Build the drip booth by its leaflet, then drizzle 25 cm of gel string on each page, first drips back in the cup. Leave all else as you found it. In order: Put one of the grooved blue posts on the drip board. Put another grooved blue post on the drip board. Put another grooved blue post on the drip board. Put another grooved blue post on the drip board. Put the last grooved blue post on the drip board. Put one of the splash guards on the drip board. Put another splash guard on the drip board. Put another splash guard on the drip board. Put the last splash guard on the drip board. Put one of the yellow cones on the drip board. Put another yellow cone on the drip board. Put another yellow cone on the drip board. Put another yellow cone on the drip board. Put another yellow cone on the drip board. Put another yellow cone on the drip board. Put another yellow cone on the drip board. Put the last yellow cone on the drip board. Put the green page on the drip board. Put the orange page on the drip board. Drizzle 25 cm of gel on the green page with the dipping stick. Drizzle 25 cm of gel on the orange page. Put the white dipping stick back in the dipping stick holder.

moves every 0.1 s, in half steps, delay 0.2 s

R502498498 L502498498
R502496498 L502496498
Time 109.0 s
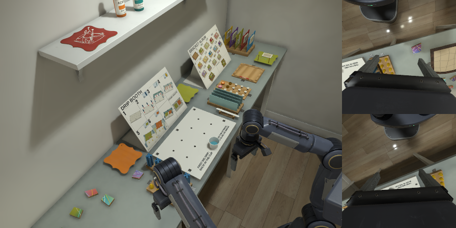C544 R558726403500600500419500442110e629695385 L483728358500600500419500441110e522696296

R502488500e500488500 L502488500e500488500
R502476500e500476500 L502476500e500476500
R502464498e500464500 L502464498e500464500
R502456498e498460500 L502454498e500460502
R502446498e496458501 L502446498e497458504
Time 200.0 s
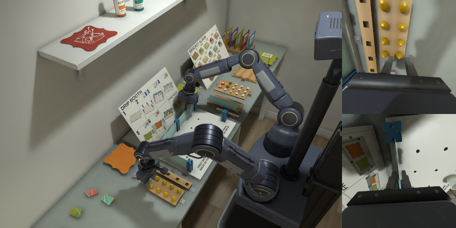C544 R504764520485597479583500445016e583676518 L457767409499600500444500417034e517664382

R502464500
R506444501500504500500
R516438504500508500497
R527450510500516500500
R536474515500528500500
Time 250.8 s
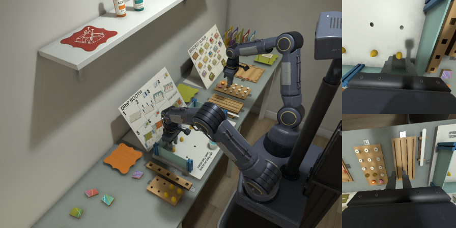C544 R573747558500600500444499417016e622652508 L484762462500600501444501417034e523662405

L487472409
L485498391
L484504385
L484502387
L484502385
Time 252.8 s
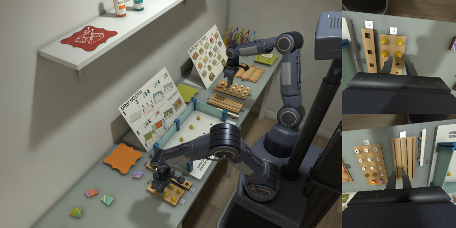C544 R573747558500600500444500417016e622653508 L474767397500600500444500417034e528656374

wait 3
L502508500
L502518500500500502500
L502528498
L502532498
L502530498
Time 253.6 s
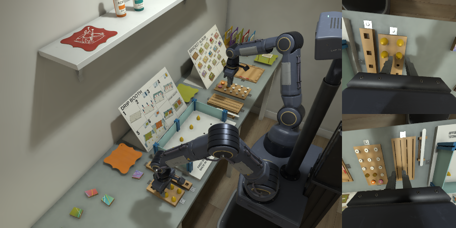C544 R573747558500600500444500417016e622653508 L474770397500600500444500417034e526657375

L502526500
L502514500
hold
hold
L500498498500500500466
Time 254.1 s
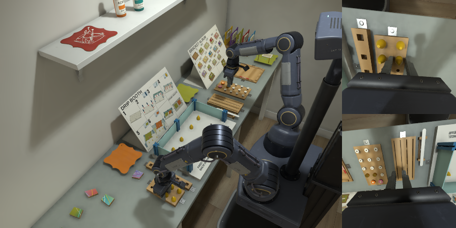C544 R573747558500600500444500417016e622653508 L474776397499600500444500417034e523659376

hold
hold
hold
hold
hold
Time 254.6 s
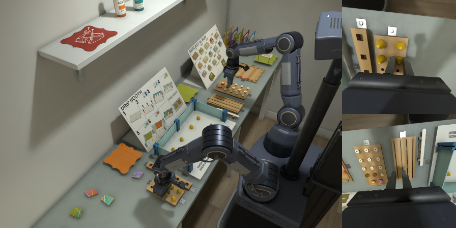C544 R573747558500600500444500417016e622653508 L474776396500600500444500417020e523660376

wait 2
L502474500
L502448500
L503418505
L508402511
L521404533
L538422558
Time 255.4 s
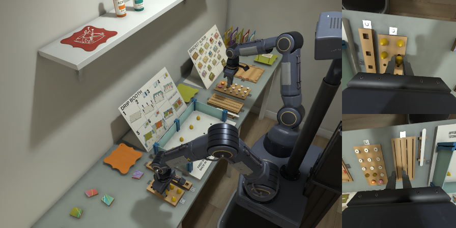C544 R573747558500600500444500417016e622652508 L474764397499600500444500417020e532654373

L549454582
L556480591
L557494595
L560498600
L560500600
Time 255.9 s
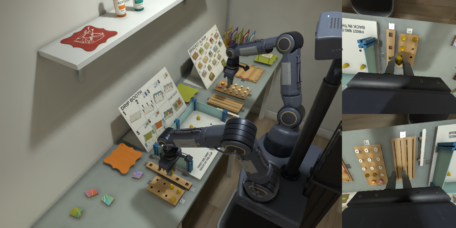C544 R573747558500600500444500417016e622653508 L485751415499600500444499417020e538651375

L560500600
L559500597
L559498597
L558498599
L557500597
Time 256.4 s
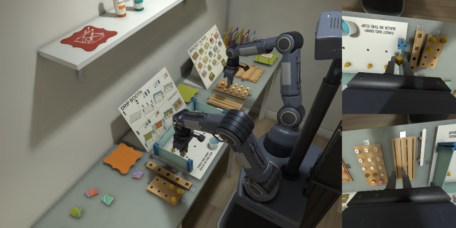C544 R573747558500600500444500417016e622653508 L500751441499600500444499417020e536651386

L559500597
L559498597
L559498597
L559500597
L559500597
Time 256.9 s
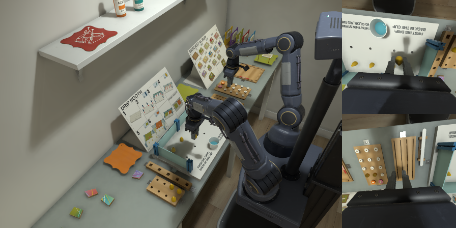C544 R573747558500600500444500417016e622652508 L515751467499600500444499417020e536653404

L559500597
L559500597
L557500595
L552506586
L544516573
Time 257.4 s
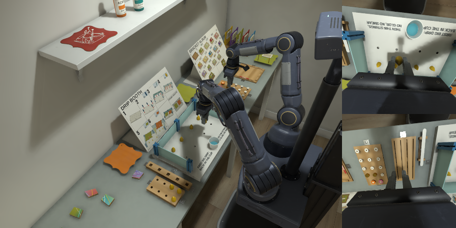C544 R573747558500600500444500417016e622652508 L531751492499600500444499417020e540660424

L533532551
L518542527
L507550509
L502552502
L500550498e487522518
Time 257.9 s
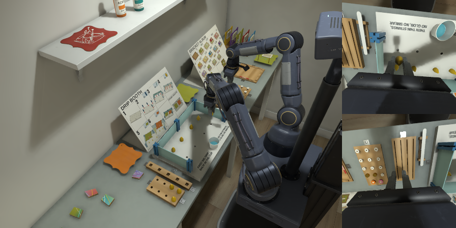C544 R573747558500600500444499417016e622652508 L539758507499600500444499417020e544667437

L501542496
L499530496
L500518498
L500508498
L500504498
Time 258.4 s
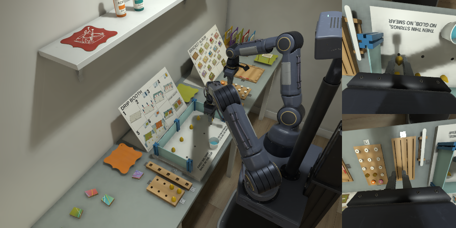C544 R573747558500600500444499417016e622652508 L539769507499600500444500417020e542671440

L500502498
hold
hold
hold
hold
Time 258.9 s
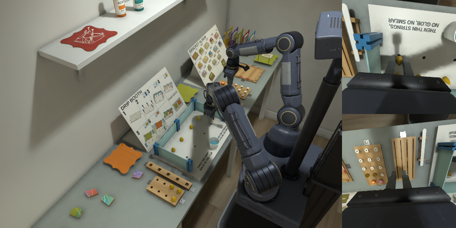C544 R573747558500600500444499417016e622652508 L539771507499600500444500417020e542671440

hold
L499498496
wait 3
L503504496
L503510496
L503510496
L501508496
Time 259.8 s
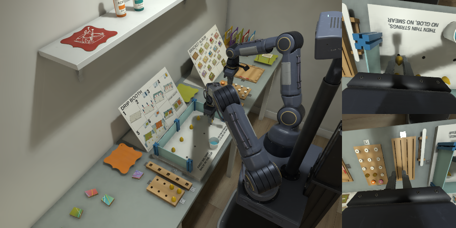C544 R573747558500600500444499417016e622652508 L539771507499600500444500417020e542671440

L501510496
L500514498
L500516498
L500524498
L500526498
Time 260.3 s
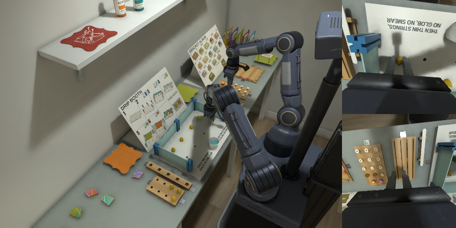C544 R573747558500600500444499417016e622652508 L540773507499600500444500417020e542672441

hold
hold
hold
L503506494
L503494494
